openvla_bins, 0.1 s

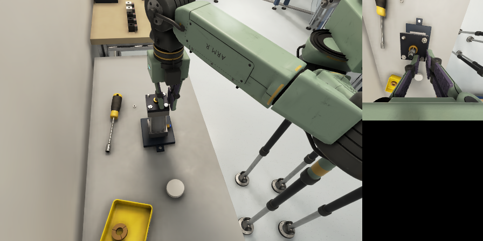R -39 -51 575, -8 62 78, 95 -20 25, 16. Base. Camera 584, 8 -62 -78

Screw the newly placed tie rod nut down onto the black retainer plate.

127 128 128 128 127 126 16 128 128 128
